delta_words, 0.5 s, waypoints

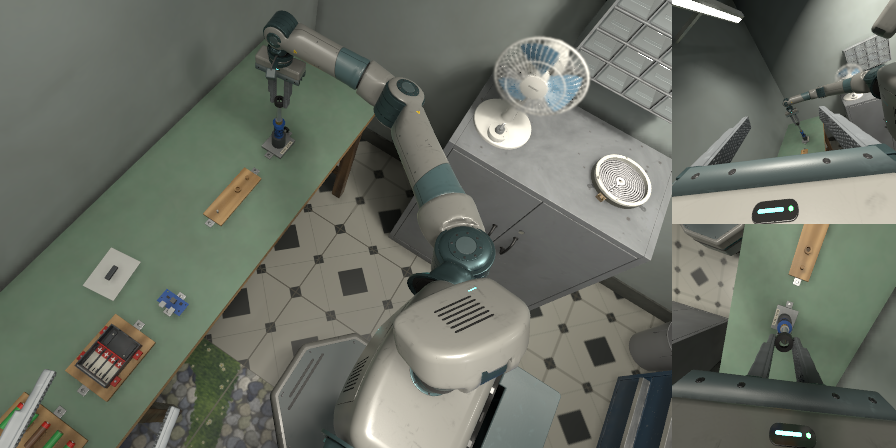R -29 1059 863, 0 100 0, -92 0 38, 31. L -183 564 18, 25 7 97, 91 32 -26, 128. Base. Camera 2094, 12 91 40, 99 -13 0

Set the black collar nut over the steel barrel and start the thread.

R left 2 down 7 away 1 ccw 18 close 10 L near 1 B500500501
